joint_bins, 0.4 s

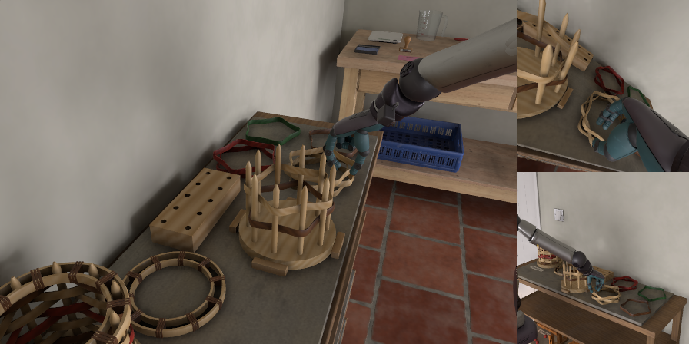R joints -33 21 -66 116 63 32 -65, 493 -143 78, 0 0 -100, 99 -17 0, 24, tips 15 27 125, 24 66 125, 6 66 125, -10 40 66, -22 39 59. Torso joints 581. Base. Camera 390 637 525, 31 -80 -52, -93 -36 1

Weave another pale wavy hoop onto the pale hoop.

135 131 138 132 140 123 117 32 128 134 128 128 125 128 128 124 129 128 128 128 128 128 128 128 128 128 128
